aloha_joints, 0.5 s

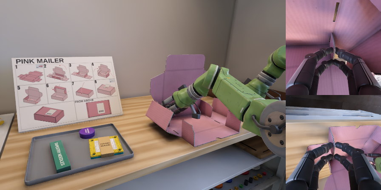R joints 0 -49 75 83 52 -107 -57, 446 -119 80, 34 31 -89, -11 95 29, 3, tips 18 -7 147, 18 12 146, -18 9 147, -18 -9 147. L joints -21 -26 62 65 -9 -76 -38, 593 124 67, 69 22 -68, -16 97 15, 0, tips 18 7 146, 18 -6 145, -18 -5 145, -18 5 145. Torso joints 677. Base. Camera 15 547 353, 84 -45 -29, -46 -89 3
[-0.366, -0.451, 1.085, 1.127, -0.156, -1.329, -0.663, 0.00, 0.018, 0.007, 0.146, 0.018, -0.006, 0.145, -0.018, -0.005, 0.145, -0.018, 0.005, 0.145, 0.001, -0.850, 1.301, 1.455, 0.913, -1.865, -0.989, 0.02, 0.018, -0.007, 0.147, 0.018, 0.012, 0.146, -0.018, 0.009, 0.147, -0.018, -0.009, 0.147, 0.677, 0.000, 0.000, 0.000]

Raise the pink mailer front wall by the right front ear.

[-0.364, -0.445, 1.078, 1.117, -0.154, -1.325, -0.664, 0.00, 0.019, -0.012, 0.135, 0.018, 0.015, 0.134, -0.018, 0.017, 0.132, -0.018, -0.017, 0.132, 0.002, -0.662, 1.438, 1.116, 1.063, -2.138, -0.778, 0.00, 0.018, 0.009, 0.138, 0.018, -0.010, 0.135, -0.018, -0.014, 0.135, -0.018, 0.013, 0.135, 0.676, 0.000, 0.000, 0.000]
